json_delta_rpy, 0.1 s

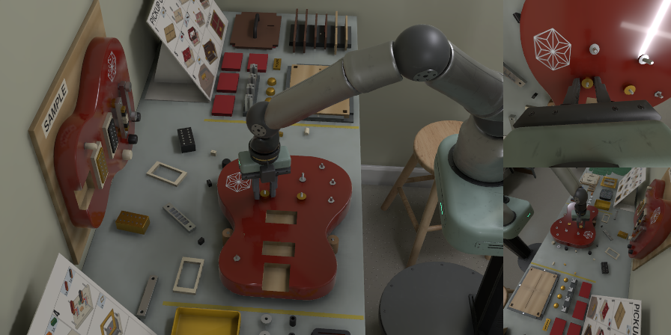R 551 117 73, 0 0 -100, -96 -27 0, 27. Base. Camera 457 1173 1207, 8 -70 -70, -100 -10 -2

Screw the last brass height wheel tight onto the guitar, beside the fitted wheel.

{"arm": {"rotation": {"roll": 0.0, "pitch": -0.1, "yaw": 12.1}}}
